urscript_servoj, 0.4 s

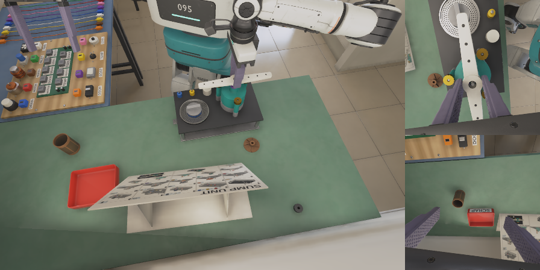R joints 151 75 -111 116 -72 91 -154, 418 -320 1124, 46 14 -88, -30 95 0, 128. L joints 125 61 -90 137 -56 98 19, 263 216 1013, 0 0 -100, -86 -50 0, 37. Torso joints 302. Base. Camera 748 300 1572, -41 -18 -90, -35 94 -3
servoj([2.6344, 1.3074, -1.9453, 2.0317, -1.2486, 1.5835, -2.6956]) # right
rq_move(0) # right
servoj([2.1757, 1.0639, -1.5778, 2.3953, -0.9848, 1.7029, 0.3275]) # left
rq_move(182) # left
set_torso([0.302])
set_base([0.000, 0.000, 0.0000])

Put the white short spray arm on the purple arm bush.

servoj([2.1742, 1.0673, -1.5768, 2.4072, -0.9876, 1.6975, 0.3339]) # left
rq_move(206) # left
